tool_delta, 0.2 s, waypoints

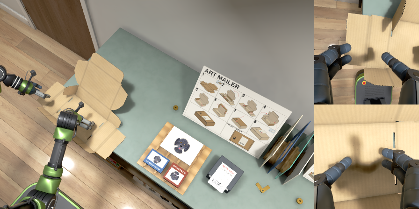R -357 1381 591, 35 91 22, 77 -15 -62, 55, tips 0 -37 145, 12 35 146, -12 35 146. L -570 1317 718, 33 91 24, 78 -12 -62, 55, tips 0 37 145, 12 -36 147, -12 -36 147. Base. Camera 2207, 0 90 44, 100 0 0

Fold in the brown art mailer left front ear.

R493499510498499498511t500489501i500500500m500500500 L439488470502501499501t500500500i500501500m500501500 B500500500
